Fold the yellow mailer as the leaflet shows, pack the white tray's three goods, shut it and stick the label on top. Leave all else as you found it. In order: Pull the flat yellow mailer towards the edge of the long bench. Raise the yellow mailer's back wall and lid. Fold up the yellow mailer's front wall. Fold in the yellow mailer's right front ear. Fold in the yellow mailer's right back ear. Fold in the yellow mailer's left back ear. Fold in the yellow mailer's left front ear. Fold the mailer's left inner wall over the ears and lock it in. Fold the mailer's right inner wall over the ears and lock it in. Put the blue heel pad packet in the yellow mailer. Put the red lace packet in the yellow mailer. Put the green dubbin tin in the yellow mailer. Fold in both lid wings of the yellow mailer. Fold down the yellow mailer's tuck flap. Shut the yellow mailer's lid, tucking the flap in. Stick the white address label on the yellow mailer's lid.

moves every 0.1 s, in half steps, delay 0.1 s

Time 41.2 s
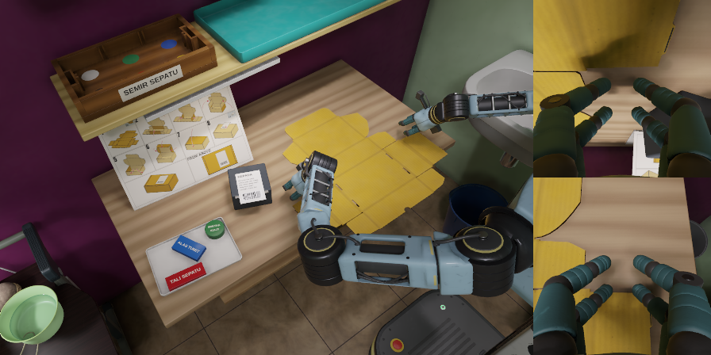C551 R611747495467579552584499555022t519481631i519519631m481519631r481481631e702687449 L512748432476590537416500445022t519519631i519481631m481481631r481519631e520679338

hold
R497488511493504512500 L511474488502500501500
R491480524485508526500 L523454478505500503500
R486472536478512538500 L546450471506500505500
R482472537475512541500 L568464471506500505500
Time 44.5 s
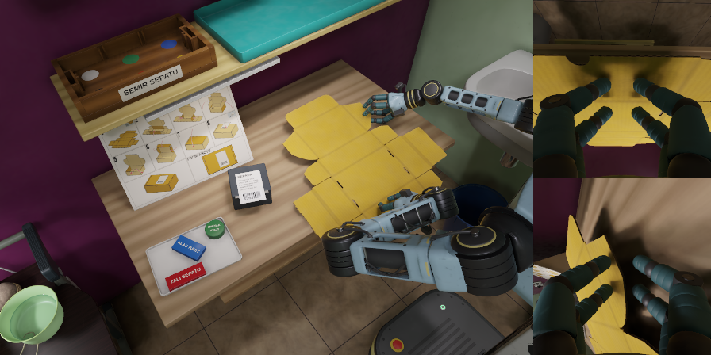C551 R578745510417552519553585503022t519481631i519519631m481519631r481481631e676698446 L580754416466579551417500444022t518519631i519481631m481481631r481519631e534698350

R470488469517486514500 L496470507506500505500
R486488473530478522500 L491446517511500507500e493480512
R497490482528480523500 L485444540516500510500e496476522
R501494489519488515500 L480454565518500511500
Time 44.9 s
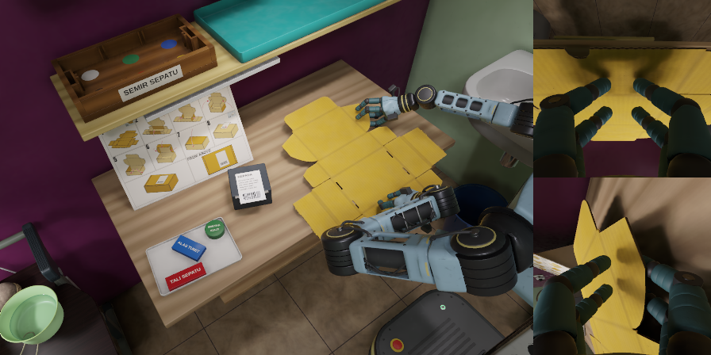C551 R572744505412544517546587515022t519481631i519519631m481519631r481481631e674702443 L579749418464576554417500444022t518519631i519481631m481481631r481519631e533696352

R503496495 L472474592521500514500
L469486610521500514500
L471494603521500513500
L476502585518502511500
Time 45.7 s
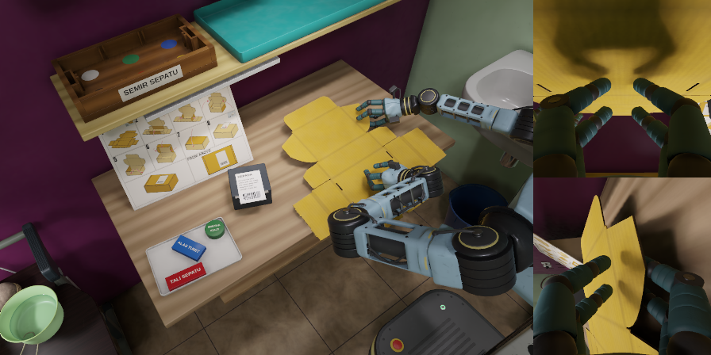C551 R572743505409539517541588521022t519481631i519520631m481519631r481481631e674703442 L572748442456562565417500445022t518519631i519481631m481481631r481519631e538696360

L499526498
Rm500498500
Rm500496499
Rm500495499 Li500499501
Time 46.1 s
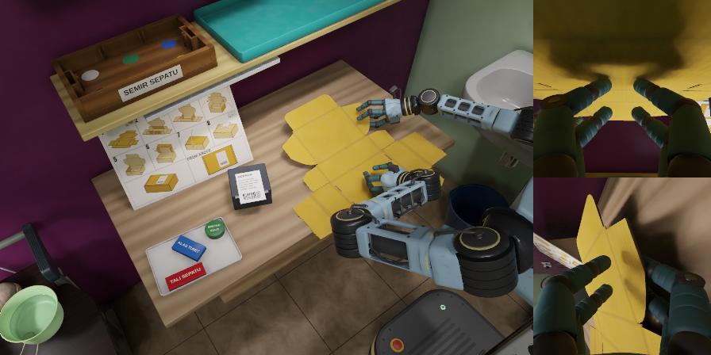C551 R572743504409538517541589521022t519481631i519520631m481522632r481481631e673703442 L572749443456561566417500445022t518519631i519481630m481481631r481519631e539696360

Ri500498500 L499520496t501499500
Rm500494498 Li500499502
R498494494506494505500 Lt502499500
R499482482517482514500m500494498
R501472468532468522500m500494498
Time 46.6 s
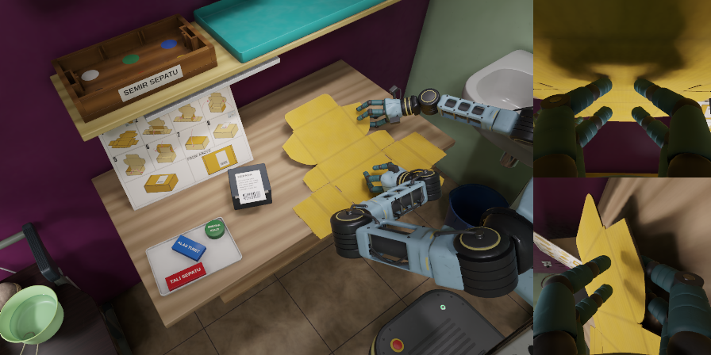C551 R572742504408536515539589525021t519481631i519519631m481521631r481481631e673704442 L572749443456561566417501445022t518520631i519482631m481481631r481519631e538696360

R506464458544458526500i500500501 Li500498502
R510460451554452525500m500493498 Li500497502
R517460447559450524500 Lt502497499
R521464446562448519500m500492498
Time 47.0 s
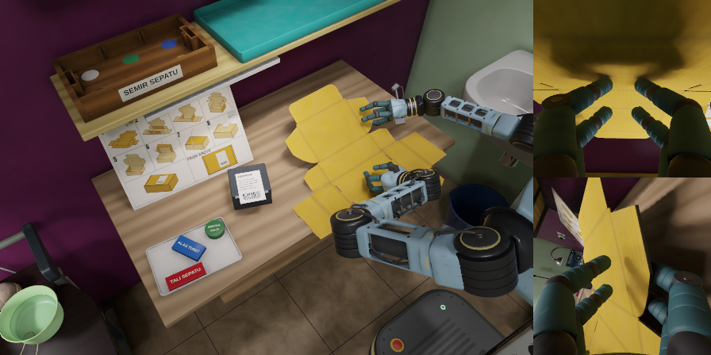C551 R573736497402521500517581556022t519481631i519519632m481521631r481481631e674706439 L572749443457561567416500445022t518520631i519482631m481481631r481519631e538695360

R525470446563448516500i500500499 Li500496502
R525474446565448514500 Lt503497499
R525476446564448512500 Li500496502
R525480446566448511500m500493498e509484516
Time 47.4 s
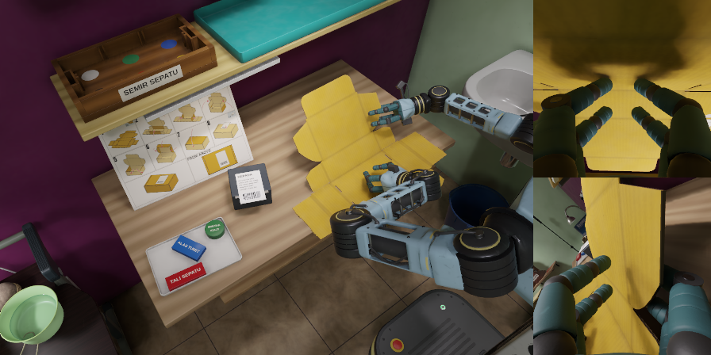C551 R578731488404517478491556583022t519481631i519520631m481520631r481481631e675706440 L572749443457561567416500445021t518520631i519482631m481481631r481519631e538695360

R528482448566448509500 Lt503497500i500495502
R529486445566450509500
R531490445564450510500m500493499
R534496441565450514500 Lt503497500
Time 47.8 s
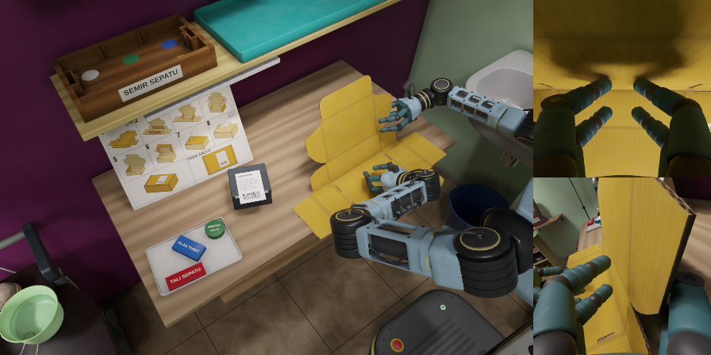C551 R582728480410522462467525591022t519481631i519520631m481519631r481481631e677704442 L572749443457561567416500445021t518519631i519481631m481481631r481519631e538695360

R538502440563452521500
R540508440561454528500
R543516441559456534500 Li500495502
R543526443558456539500
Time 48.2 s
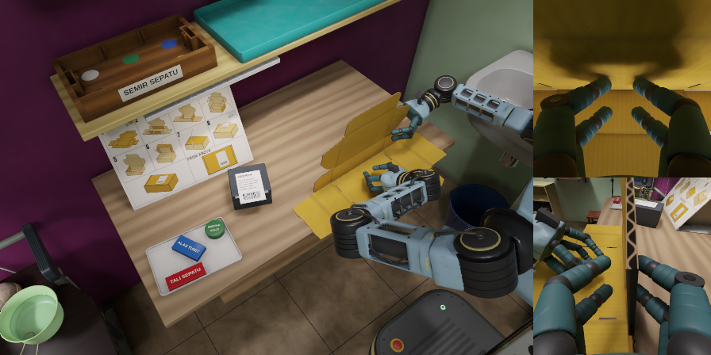C551 R589729469420529447441483579022t519481631i519520631m481517631r481481631e683705441 L572749442456561566416500445021t518519631i519481631m481481631r481519631e538695360

R544534445558458541500m500497499
R541540450560460538500
R537542455559462536500m500498499e527512486
R529538466551468530500m500499499e522506489
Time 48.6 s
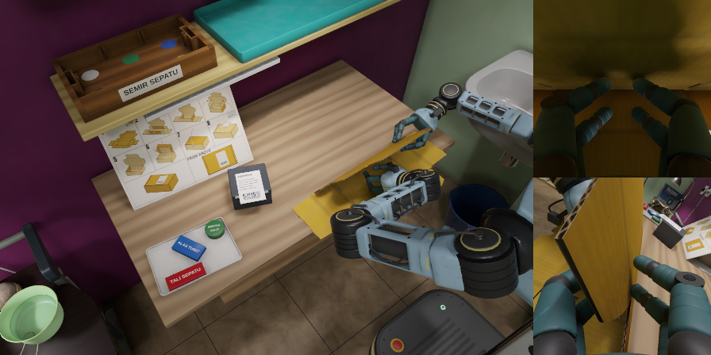C551 R596734461426530440434450557022t519481631i519520631m481516631r481481631e686708438 L572749442456561566416500445021t518519631i519481631m481481631r481519631e538695360

R518528478534478521500m500499499 Lt503498499
R509516489518488511500
Rm500499499
Li500495503
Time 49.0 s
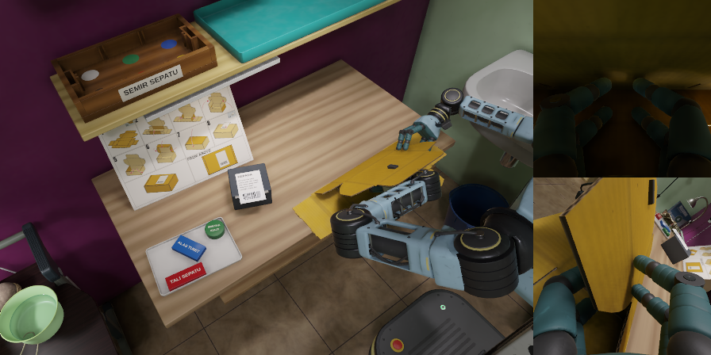C551 R599738457429533438436433537022t519481631i519520631m481518631r481481631e689709437 L572749443457561567416500445021t519519631i519481631m481481631r481519631e538695360

R499502498m500498500 Lt503498500
Rm500498500
hold
hold
Li500494502
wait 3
Li500493502
hold
Rm500498500 Lt502498499
hold
hold
Li500493502
hold
Lt502499500
hold
R498498501498502499500 Li500493502
R495494504493504496500
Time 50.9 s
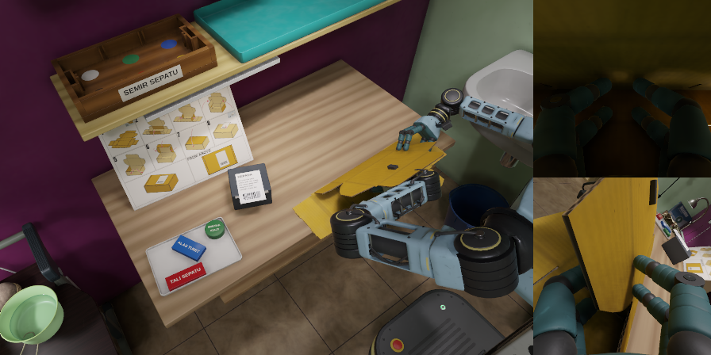C551 R599738457429534438436433537022t519481631i519520631m481519631r481481631e689709437 L572749443457561567416500445021t519519631i519481631m481481631r481519631e538695360

R487484512479512487500
R476472524464522478500 Lt502499501
R467464535448530468500
R461462545441536464500 Li500493502
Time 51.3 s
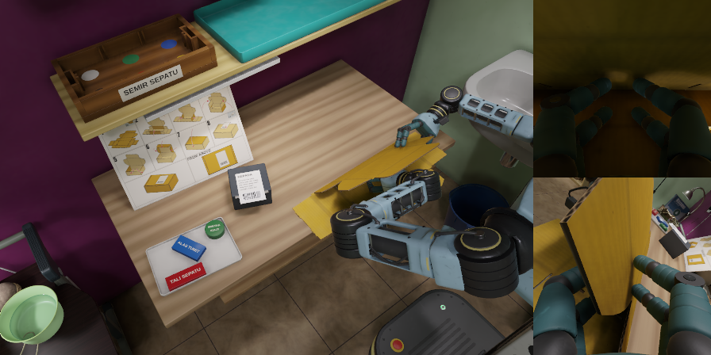C551 R597735460427531439434444549022t519481631i519520631m481518631r481481631e688708437 L572749442456561566416500445021t519518631i519481631m481481631r481519631e538695360

R457464551440538460500 Li500493502
R456470553440542460500
R454478556440542462500 Lt502501500
R455486558440544466500m500500501
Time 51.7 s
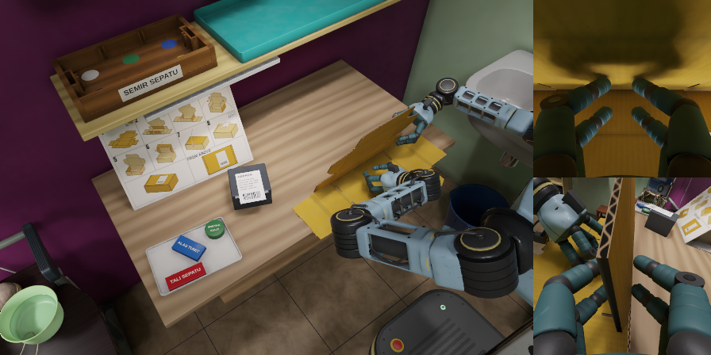C551 R589729469421528446441485579022t519481631i519520631m481518631r481481631e682705441 L572749442456561566417500445021t519518631i519481631m481481631r481519631e538695360

R461492558441544472500m500501500
R469498555444544479500 Lt502501501
R485502553450538488500
R504506549462530493500
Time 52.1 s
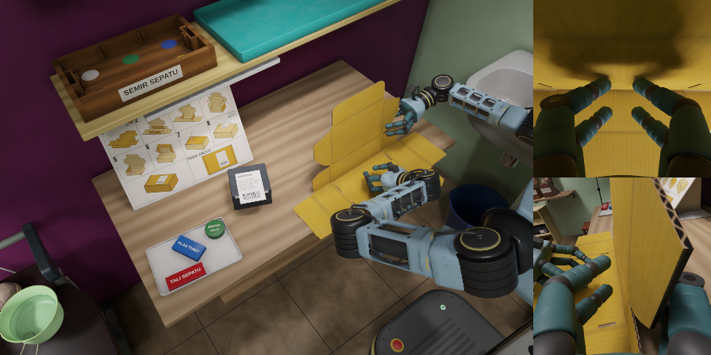C551 R584728477414525456458516590022t519481631i519520631m481519631r481481631e678703442 L572749442456561566416500445021t519518631i519481631m481481631r481519631e538695360

R527506546476518497500t500496500i500504500m500504500r500496500 L498512499487498491500t501496500i500503501m500505500r500495500
R548504548491508498500 L496494501471498480500t500495500i500504500
R563502548i500503500 L490482501453498468500i500505500m500505500r500495500
R573498549504498501500 L480474498443500463500t500494500i500506500m500505500r500495500
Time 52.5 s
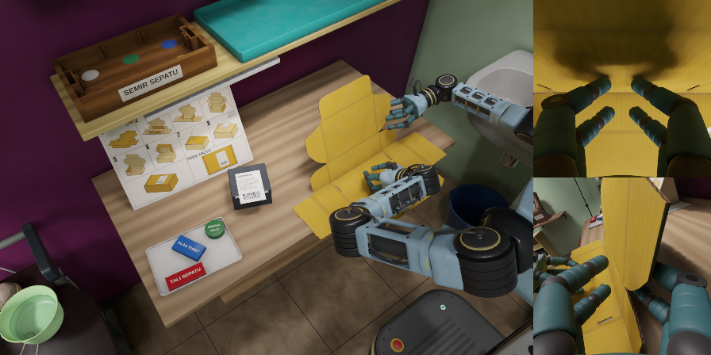C551 R588729485410521461468529590028t519478631i519522631m481522631r481478631e677703443 L571749443460569560417500444018t519515631i519481631m481484631r481515631e538695361

R575500534509498495500e529476518 L469470495442500459500t500495500i500506500m500505500r500495500
R573506507517496487500 L460478491441500457500i500505500
R570518475525498472500 L452488494439498458500t500496498i500507497m500507497r500493497
R574530442535496456500 L448496495439498458500t500489495i500518492m500517492r500482492
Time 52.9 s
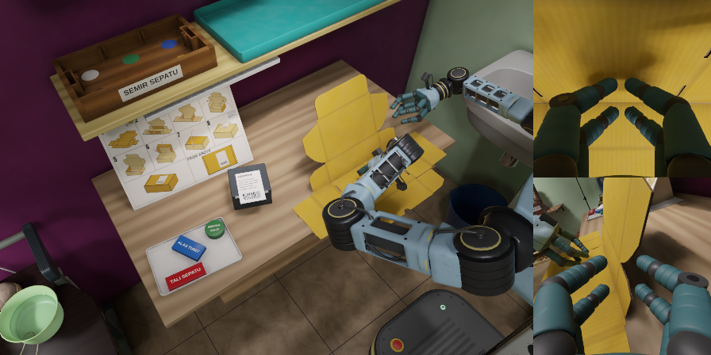C551 R600730491412527462468525591030t519477631i519523631m481523631r481477631e682700445 L567746442477592533417500444005t519510631i519488631m481489631r481510631e535689361

R575538417542496445500 L455506497447500464500t500500501i500501500m500500501r500500501
R576540400546494438500 L466520498465500473500t500503502m500497502r500503502
R565538399555496446500 L477532499481500485500
R550530412564498462500 L487538500
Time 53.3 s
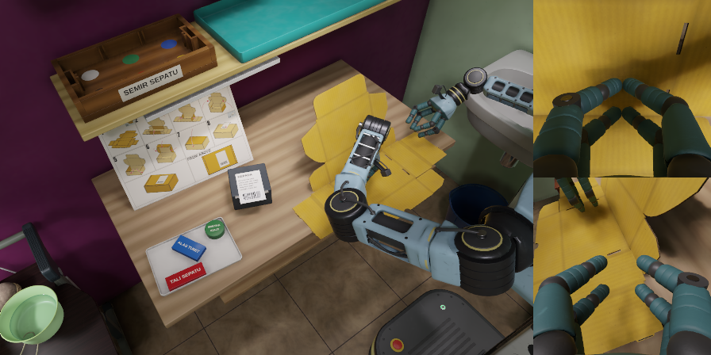C551 R614738477428564473473510596030t519477631i519523631m481523631r481477631e710697440 L560749441497600505417500444002t519509631i519491631m481491631r481508631e537686366

R536522424572498476500 L492536500498500499500
R523516432577498485500 L498530501r500501500
R519514432579496486500 L498522501500500500500
R515514431579496486500 L499522498
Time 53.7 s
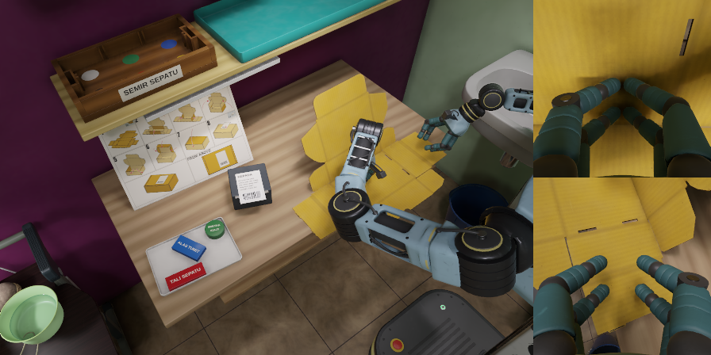C551 R620742466437578504472473592030t519477631i519523631m481523631r481477631e724688436 L559752441498600503417500444002t519509631i519491631m481491631r481509631e539688367

R511514434579494484500
R510512436579496484500 Li500500501
R508508450567498486500 L499520498
R503500470544500493500
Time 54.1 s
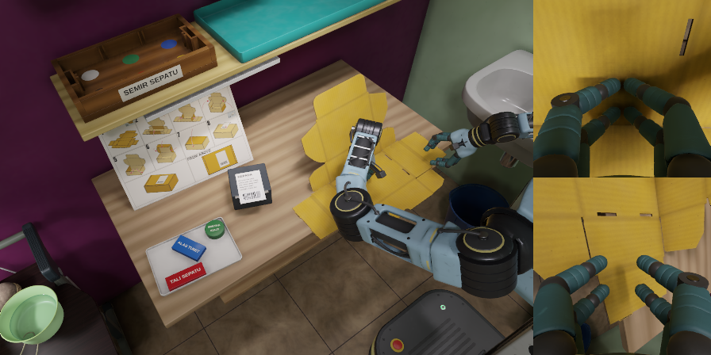C551 R622744457443576532466443575030t519477631i519523631m481523631r481477631e727688432 L559752441498600503417500444002t519509630i519491630m481491631r481510631e539688367

R500498487
hold
Lt499500502i500499502
hold
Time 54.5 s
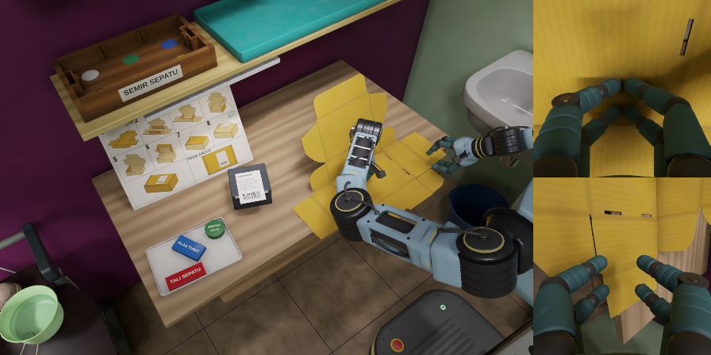C551 R622744455445572542465434566030t519477631i519523631m481523631r481477631e728692429 L559752441498600503417500444002t519509631i519491631m481491631r481510631e539688367

R497502497502500499500
R491506469510504499500 L499524498t499501501
R485512436523506499500 L499528498
R477516396536512502500
R470516373545514505500 L499528498
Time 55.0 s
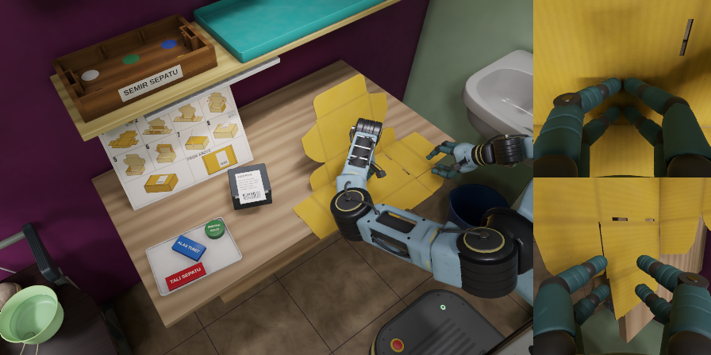C551 R621746447446567550466428560030t519477631i519523631m481523631r481477631e726700424 L559752441498600502417500444002t519510631i519491631m481491631r481510631e539688367

R467516364548516506500e451614381
R462516369548514506500e443596381
R454526397540512507500e437576404 Li500498501
R445538429531508507500
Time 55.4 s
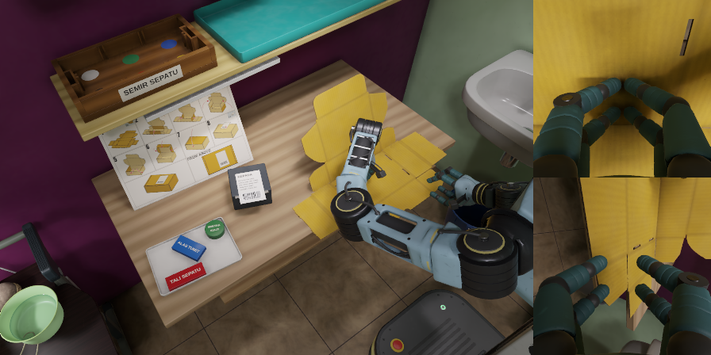C551 R616748428449552568472415544030t519477631i519523631m481523631r481477631e720714409 L559752441499600502417500444002t519510631i519491631m481491631r481510631e539688367

R441542470521504508500
R444538500512500507500
R454524522 Li500498502
R468512531
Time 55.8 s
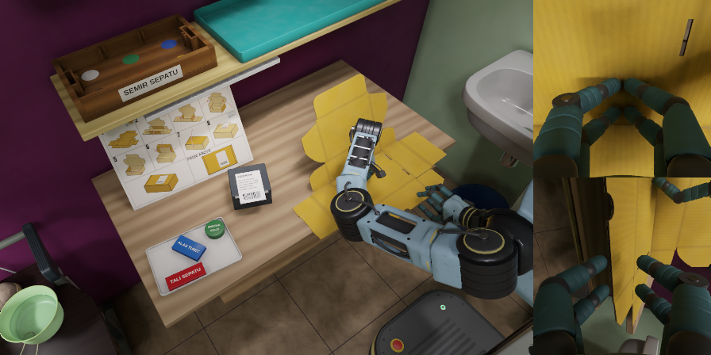C551 R607754423449541576477409534030t519477631i519523631m481523631r481477631e708723400 L559752441499600502417500444002t519509631i519491631m481491631r481510631e539688367

R480498525
R490486514 L499528498
R495468506
R496452507497500497500 Li500497502
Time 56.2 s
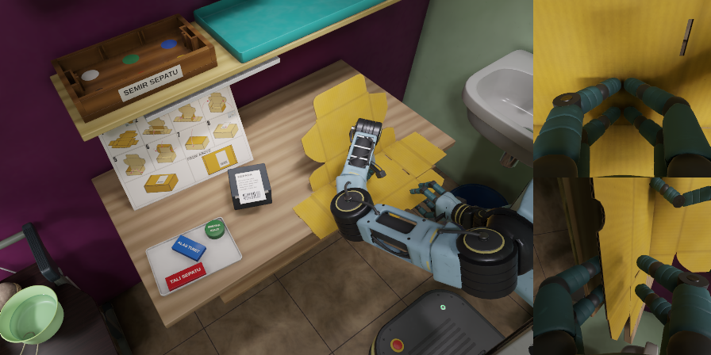C551 R604753426448541575477409534030t519477631i519523631m481523631r481477631e707723401 L559752441499600502417500444002t519510631i519491631m481491631r481510631e539688367

R490438516492500494500 Lt499501502
R482428529486500490500e476506516
R471428542481500487500e459510523
R463434557479500486500t500504499r500504499e440512531
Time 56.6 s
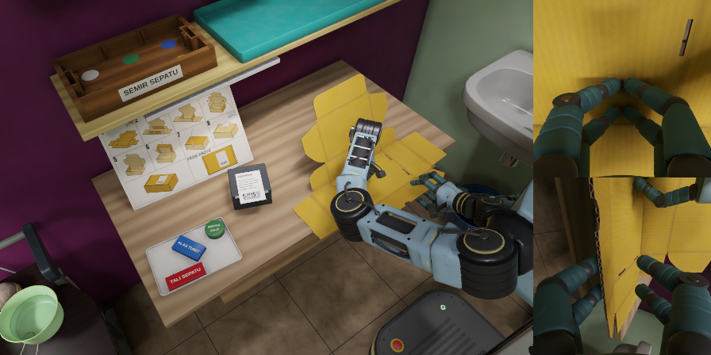C551 R603744428450546573474411538033t519474632i519523631m481523631r481473632e706723401 L559752441499600503417500444002t519509631i519491631m481491631r481510631e539688367

R454452568476500484500t500505499i500496500m500495499r500506499e428512532
R450468576476500484500t500508497i500491497m500490497r500511497e421508536
R446490577476500484500t500508498i500492498
R448506576476500484500i500494498 Lt499502501
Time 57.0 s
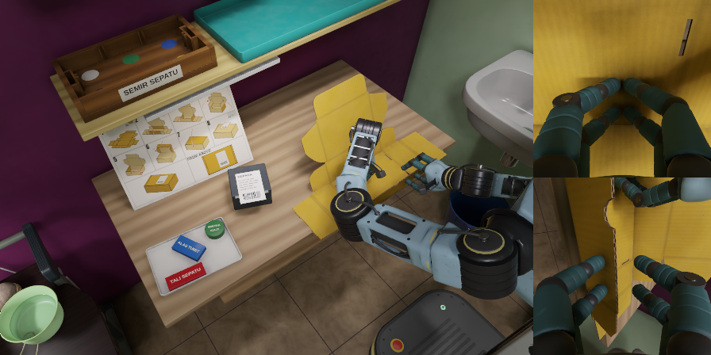C551 R596737438455560566466420549026t519475631i519518630m481517630r481475631e696725406 L559752441499600502417500444002t519509631i519490631m481491631r481510631e539688367

R457518565479500487500
R466522552484500490500i500501501m500502501r500504500
R478518532490500495500t500498501i500508502m500509503r500495502 Lt499502502i500497502
Rt500497501
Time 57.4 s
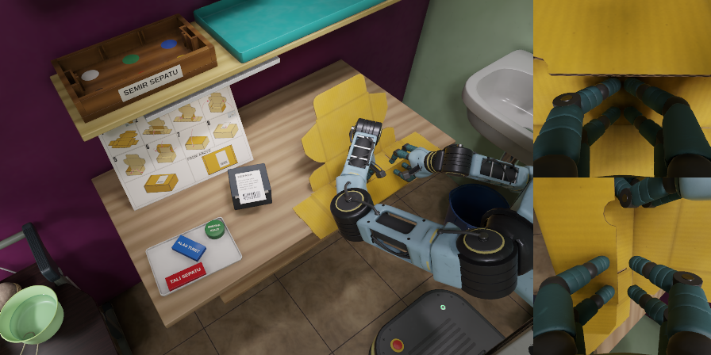C551 R590739447459570559461428557019t519480630i519515629m481514629r481483629e685725411 L559752441499600503417500444002t519509631i519491631m481491631r481510631e539688367

Rt500496501
Rt500497501r500496501
Rt500497501m500502500r500496501
Rr500495501 Lt498503502
R497508505t500497501r500495501
Rr500495501
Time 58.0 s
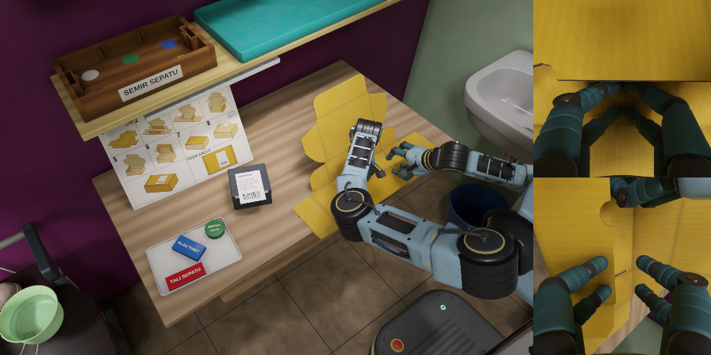C551 R589739448460571558460429558028t518478631i519522631m481523631r481479630e683725412 L559752441498600502417500444002t518509631i519491631m481491631r481510631e539688367

Rt500496502r500495502 Lt499503501
Rr500494502
R499508502
R502504499502500499500r500495501 Lt499503502i500496502
R512496484507500504500 Li500495502
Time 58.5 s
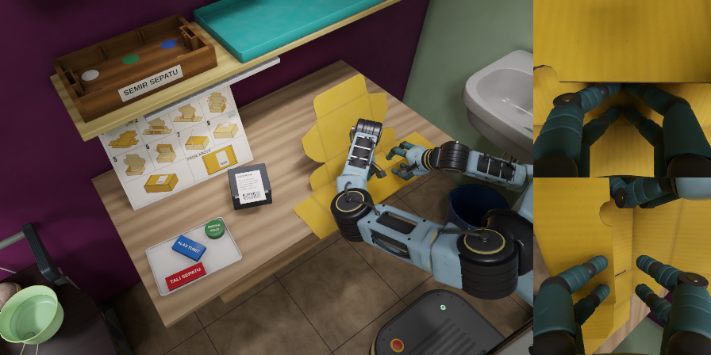C551 R589739448459571558460429558029t518477632i519522631m481523631r481477631e683725412 L559752441499600503417500444002t518510631i519491631m481491631r481510631e539688367

R523486466515500508500
R539484442521500513500t501497500r500499500 Lt500503502
R549486429524500516500r500502500e577498470
R553494425524488518500r500503499
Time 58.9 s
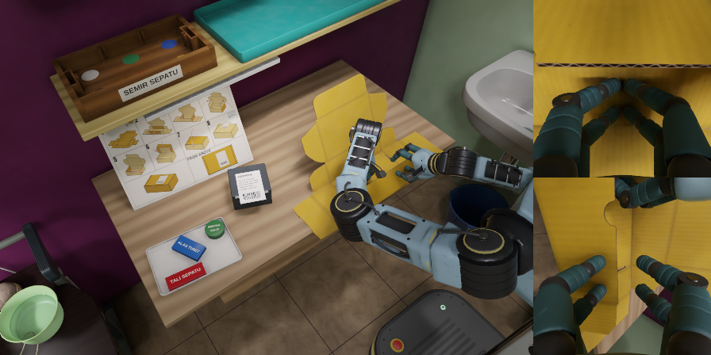C551 R592737443457565562463424554031t519475632i519522631m481523631r481473632e688726409 L559752441499600502417500444002t518509631i519491631m481491631r481510631e539688367

R552500430522474518500t500506499i500496500m500495500r500507499
R555508441517458516500r500507499
R561514452511444509500t499507499i500496500m500495500 Li500495503
R567522467506428505500t499506500i500496500m500495500r500505500 Lt500504503
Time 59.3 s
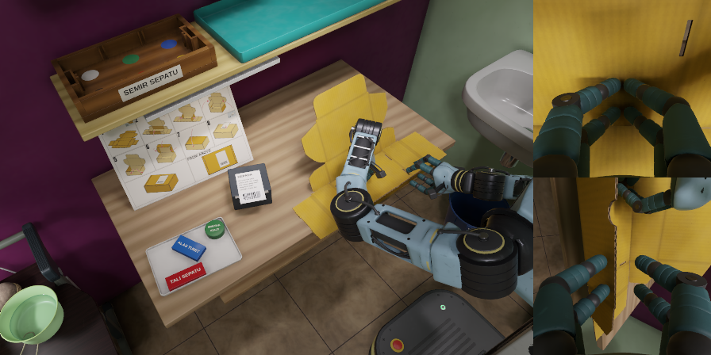C551 R602736431441551563465414538024t519479631i519520631m481520631r481479631e711719410 L559752441499600502417500444002t518509631i519491631m481491631r481510631e539688367

R574530482502416499500t500505500i500496500m500495500r500505500
R576536502498410492500t500505500i500496500m500495500r500505500
R575538521497412484500t500505500i500496500m500495500r500505500
R560532534497428482500t500505500i500496500m500495500r500505500
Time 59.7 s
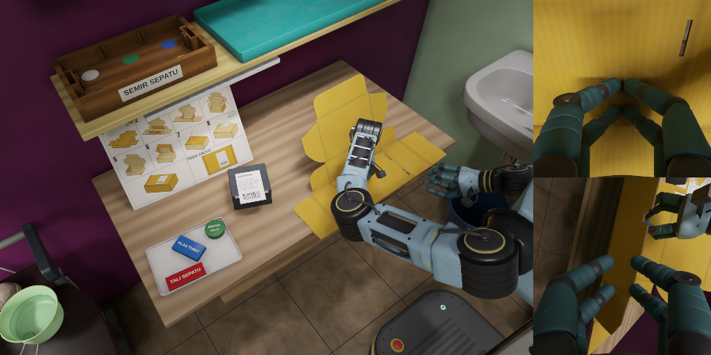C551 R612740427422550537454413520015t519485631i519516631m481515631r481484631e728699421 L559752441498600502417500444002t518509631i519491631m481491631r481510631e539688367

R543524539497446482500t500504500i500496500m500496500r500505500
R531518539497462484500i500496500 Li500494502
R525514541499468484500t500507497i500490496m500489495r500511496
R522514539500470485500t500501500i500498500m500499500r500501500 Lt501504502
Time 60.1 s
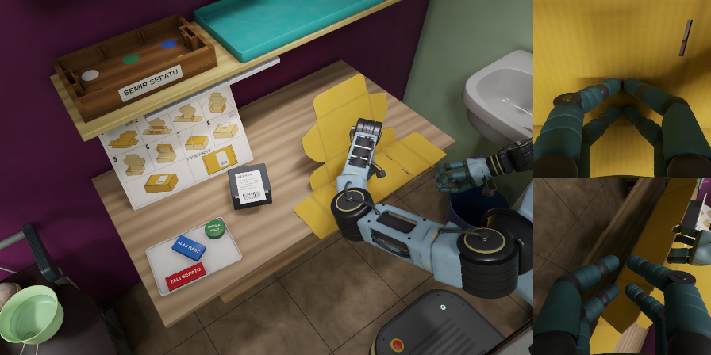C551 R621745432420559505441419501005t519490631i519511631m481510631r481490631e732676433 L559752441498600502417500444002t518509631i519491631m481491631r481510631e539688367

R520514540500470485500i500500501 Lt501505502
R520516538498470488500
R519514536497468490500 Li500494503
R518512530496468493500
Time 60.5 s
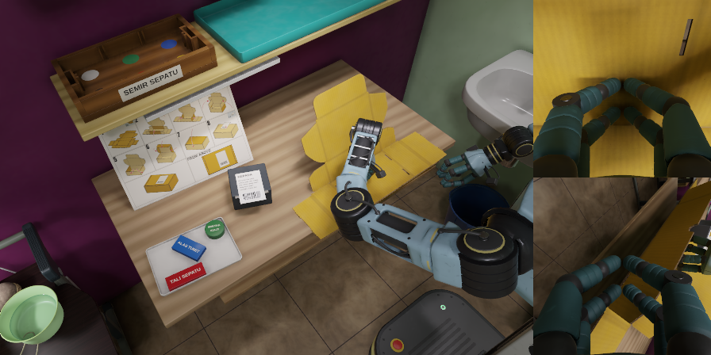C551 R625748437424565494436424492002t519491631i519509631m481508631r481491631e731672436 L559752441498600502417500444002t519509631i519491631m481491631r481510631e539688367

R510506520497476497500m500501500
R503502511 Li500493503
R499500504500494500500 Lt500504503
hold
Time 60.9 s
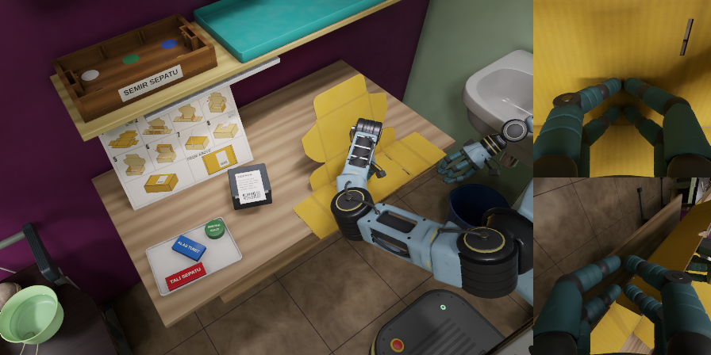C551 R627749441428567482435426484002t519491631i519510631m481509631r481491631e730672437 L559752441498600502417500444002t519510631i519491631m481491631r481510631e539688367

hold
Li500493503
R490502509499498498500 Li500493503
R480504529499494498500 L499526498
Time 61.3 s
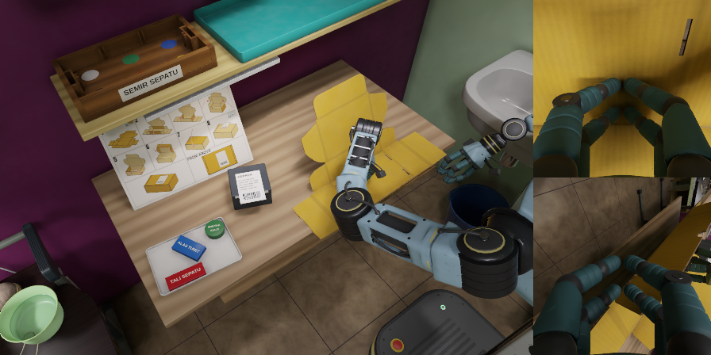C551 R627749441428567482435426483002t519491631i519510631m481510631r481491631e730672437 L559752441498600502417500444002t519509631i519491631m481491631r481510631e539688367

R465502548500486500500 Lt500505503
R453500565500480500500
R440496564499472502500
R430490559497464505500e420538545 Li500493503
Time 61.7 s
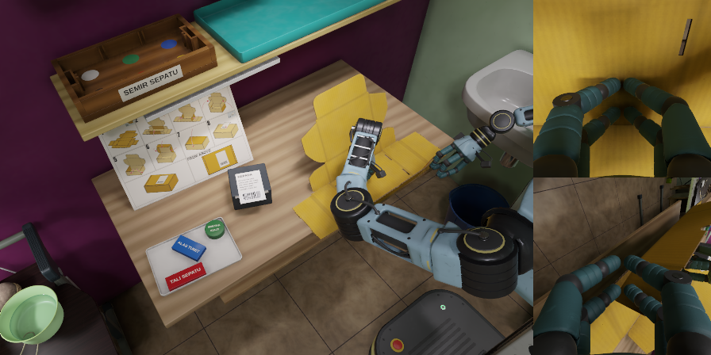C551 R622749448430567476437426478002t519491631i519510631m481509631r481491631e725675440 L559752441498600502417500444002t519509631i519491631m481491631r481510631e539688367

R420486541497460505500 Lt500506502
R414482520501462502500
R412486500503472497500 L499526498
R413498482507482489500 Li500492503
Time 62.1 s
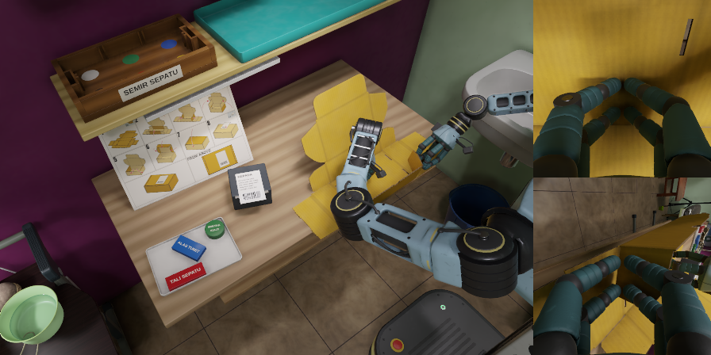C551 R608747454436565459445424465002t519491631i519510631m481508630r481491631e708682449 L559752441498600502417500444002t519510631i519491631m481491631r481510631e539688367

R417512473510492484500m500502501
R421522468512498484500 Li500491503
R434522470510500486500i500505502
R456518478507502489500 Lt499505503
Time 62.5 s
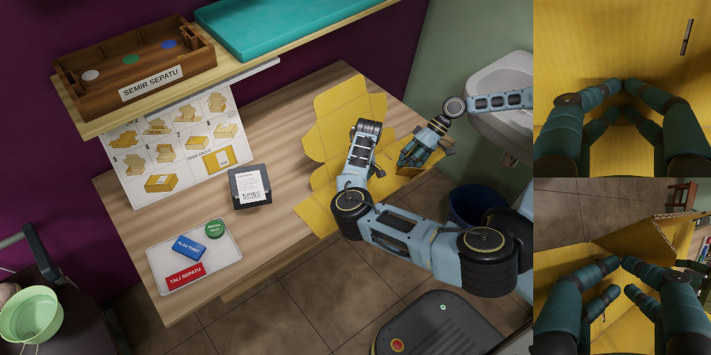C551 R597749450443571460441430459000t519491631i519507630m481510631r481491631e699684451 L559752441498600502417500444002t519510631i519491631m481491631r481510631e539688367

R476510489i500504502m500499500 Li500491503
Li500491503
Ri500503501
Li500491503
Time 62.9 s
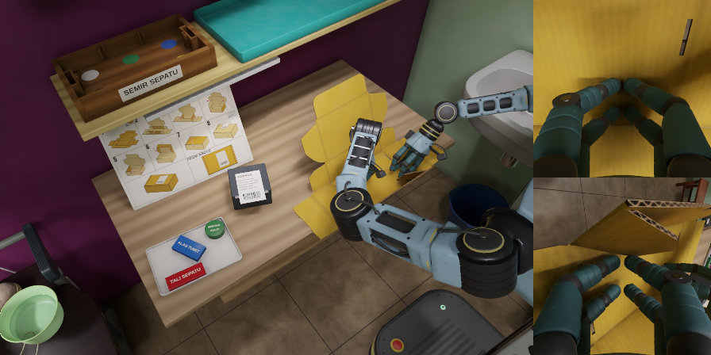C551 R593750448445574462439433458003t519491631i519510632m481509631r481491631e693684452 L559752441498600502417500444002t519509631i519491631m481491631r481510631e539688367

hold
R500502500i500501500m500501500
R508502506
R522502516i500500499
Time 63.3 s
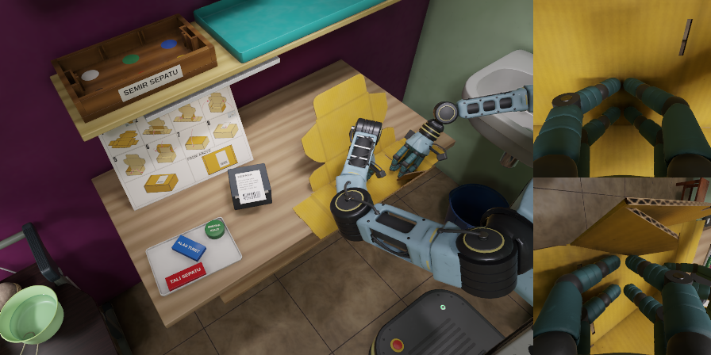C551 R593750448445574462439433458005t519491631i519512632m481510631r481491631e693684452 L559752441498600502417500444002t519509631i519490631m481491631r481510631e539688367

R540500530i500499499e530490497
R558500541499500502500e543486495 Lt499507503
R570498552i500498500
R572498564497500503500
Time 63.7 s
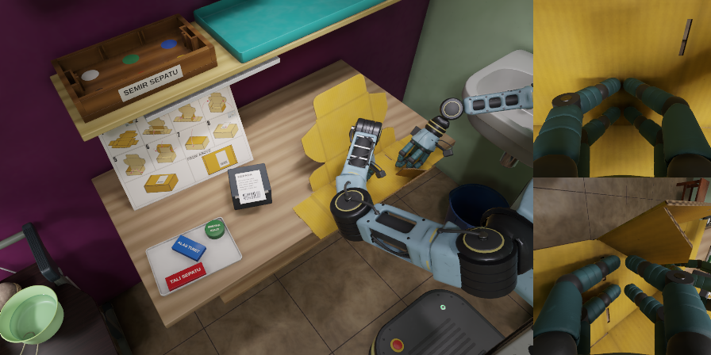C551 R600750452444574462439433458004t519491631i519511631m481510631r481491631e697683452 L559752441499600502417500444002t519509631i519490631m481491631r481510631e539688367

R568494580497500505500
R561492598495500506500 Li500491504
R544490612495506506500
R515492617498520501500 Lt499507503
